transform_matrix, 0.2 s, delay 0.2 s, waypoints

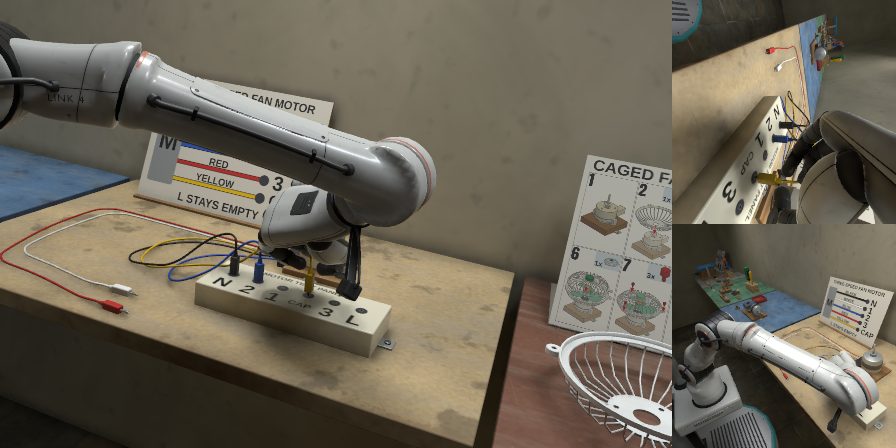R 557 -429 82, 70 4 -71, -5 100 0, 5, tips 24 48 154, 26 86 157, 9 61 105, -14 59 91, -30 54 83. Base. Camera -211 -757 444, 88 35 -33, 40 -91 13
matrix: -0.710 -0.054 0.702 0.557 -0.039 0.999 0.036 -0.429 -0.703 -0.002 -0.711 0.082; gripper: 0.005; thumb: 0.024 0.048 0.154; index: 0.026 0.086 0.157; middle: 0.009 0.061 0.105; ring: -0.014 0.059 0.091; little: -0.030 0.054 0.083
base: 0.000 0.000 0.000

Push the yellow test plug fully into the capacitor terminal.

matrix: -0.708 -0.053 0.704 0.557 -0.038 0.999 0.038 -0.428 -0.705 0.000 -0.709 0.082; index: 0.026 0.085 0.156; middle: 0.009 0.062 0.104; ring: -0.014 0.058 0.093; little: -0.030 0.055 0.083
